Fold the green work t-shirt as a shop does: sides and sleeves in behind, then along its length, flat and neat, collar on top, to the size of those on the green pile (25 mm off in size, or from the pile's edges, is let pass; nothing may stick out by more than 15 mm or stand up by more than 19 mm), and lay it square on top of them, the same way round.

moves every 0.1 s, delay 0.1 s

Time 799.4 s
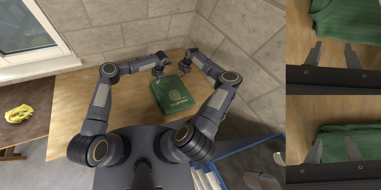C561 R582679400497600504537505407044e601603323 L526668376498600504537504407044e458602337 E498561

hold
hold
R499499499
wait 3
R500495495500500499540 L500497496500500500540
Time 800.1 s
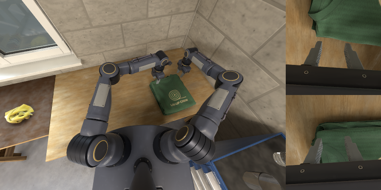C561 R580679400498600504537505407044e601602323 L526668376498600504537504407044e458602337 E498561

R501491492500500499540 L501494492500500500540
R502488489500500500540 L503492490500500499540
R503487488500500500540 L503491489500500499540
R503486487499500500540 L503490488499500500540
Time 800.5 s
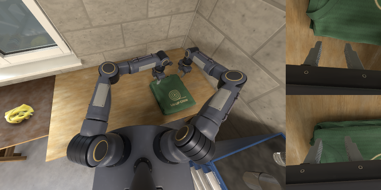C561 R581676397498600504537505407051e603599321 L527667374498600504537504407052e458601337 E498561

R503485486499500500540 L504490487499500500540e502500500
R503483484499500499531 L505490486500500499529
R504483483 L504489485
R503483483 L504488484499500500500
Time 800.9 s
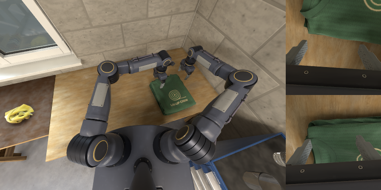C561 R583669391499600503537503407096e607593316 L529663369499600503537503407109e457599337 E498561

R504482483499500500500 L505488484
R504482484 L505488485
R504482483499500500500e507491488 L504488485
R503483483 L504488485499500499500
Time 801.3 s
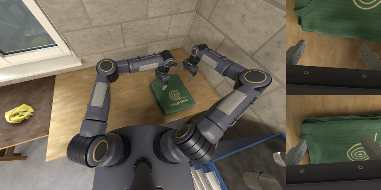C561 R585662384499600502537502407110e610587310 L532658362499600502537503407110e458596336 E498561

R504483484499500500500 L504488485
R504484485 L504489486
R503484485499500499500 L504490486
R503485486 L504491487
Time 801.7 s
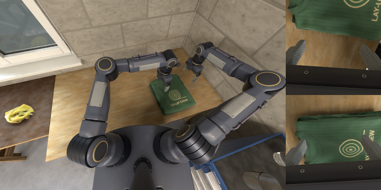C561 R587655378499600501537501407110e613582304 L534653356499600501537501407110e458592335 E498561

R503487488 L503491489499500500500e503498499
R502489489499500500500 L503492490e503501500
R501490491 L502494491
R500494494
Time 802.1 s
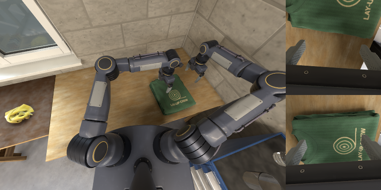C561 R588650373500600500537500407110e613577299 L535649352499600500537501407110e459591335 E498561

hold
R499499499 L499499499
hold
hold
hold
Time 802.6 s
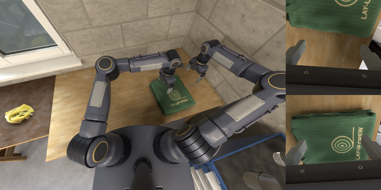C561 R588649371500600500537500407110e614576298 L536649351499600500537501407110e459591335 E498561

R501499494 L501499495
R502499490 L503499490
R504499486 L505499486
R504499484e506498487 L506500485
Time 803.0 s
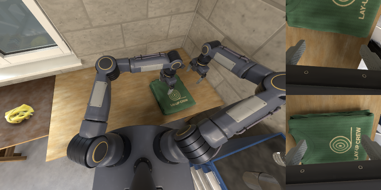C561 R589649369500600500537500407110e614575296 L537649348499600500537501407110e460590335 E498561

R505498482e506498485 L507500484
R505499481 L508499482
R505499481 L508499481
R505498480 L508499481
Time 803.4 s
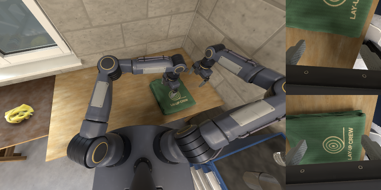C561 R592648362500600500537500407110e616573290 L540648342499600500537501407110e462589334 E498561

R505499480 L507500481
R505499481 L507500482
R505499482 L507499483e508502499
R505499483 L507499484
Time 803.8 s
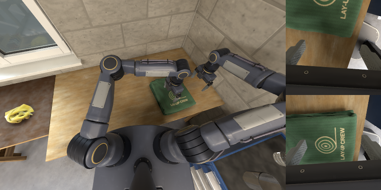C561 R594648354500600500537500407110e617569282 L544649335499600501537501407110e466588333 E498561

R503499486 L505500487
R503499488 L504500489
R501499493 L502499493
hold
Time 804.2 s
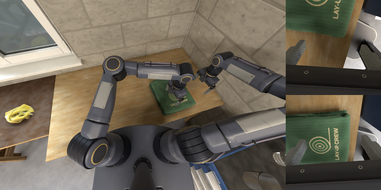C561 R596648348500600500537500407110e617566277 L547649328499600500537501407110e469589333 E498561

hold
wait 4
R499499500
Re503505501
hold
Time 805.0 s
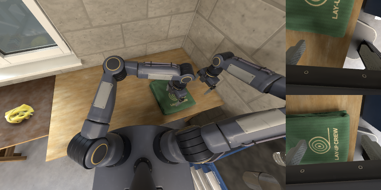C561 R596648348500600500537500407110e617566276 L547649328499600500537501407110e469588333 E498561

hold
R494504499500500501460 L498505498500500500460
R489509500499500501460 L497510497500500499460
R486512501499500501460 L497513497500500499460
